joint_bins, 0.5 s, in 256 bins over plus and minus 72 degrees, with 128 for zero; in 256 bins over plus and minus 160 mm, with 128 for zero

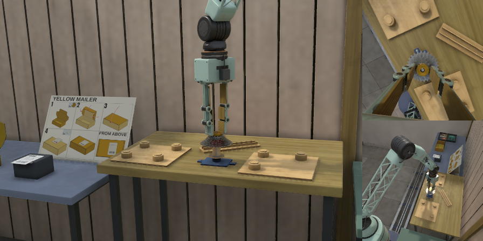R joints 35 41 105 0 34 -3, 652 -434 133, 0 0 -100, -53 -85 0, 46. Torso joints 229. Base. Camera 228 912 463, 37 -90 -21, -93 -37 -4

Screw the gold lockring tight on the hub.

128 128 128 128 127 49 67 128 128 128 128
